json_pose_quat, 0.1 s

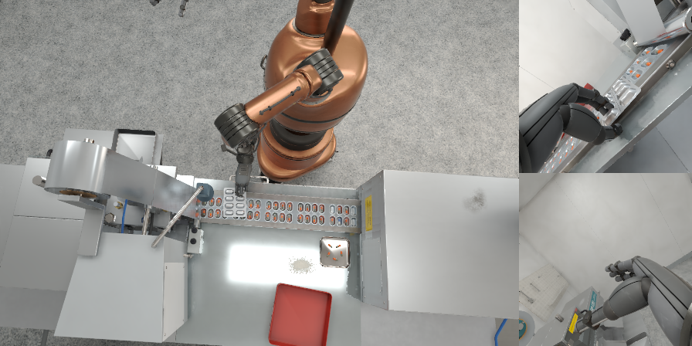R 481 63 473, 47 88 -2, 88 -47 1, 81, tips 13 -10 103, 18 89 104, 3 90 105, -11 90 102. L 262 478 19, 1 44 -90, -1 -90 -44, 24, tips 13 -22 104, 20 -58 105, 5 -58 105, -9 -34 55. Camera 194 744 1275, 0 -26 -97, -100 -6 2
{"right": {"position": [0.481, 0.063, 0.473], "rotation": [0.359, -0.612, -0.371, -0.600], "gripper": 0.081, "thumb": [0.013, -0.010, 0.103], "index": [0.018, 0.089, 0.104], "middle": [0.003, 0.090, 0.105], "ring": [-0.011, 0.090, 0.102]}, "left": {"position": [0.262, 0.478, 0.019], "rotation": [0.223, -0.975, 0.004, -0.005], "gripper": 0.024, "thumb": [0.013, -0.022, 0.104], "index": [0.020, -0.058, 0.105], "middle": [0.005, -0.058, 0.105], "ring": [-0.009, -0.034, 0.055]}}

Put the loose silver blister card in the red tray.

{"right": {"position": [0.482, 0.063, 0.473]}, "left": {"position": [0.262, 0.476, 0.018], "rotation": [0.239, -0.971, 0.005, -0.004], "gripper": 0.018, "thumb": [0.013, -0.023, 0.104], "index": [0.020, -0.053, 0.105], "middle": [0.005, -0.053, 0.105]}}
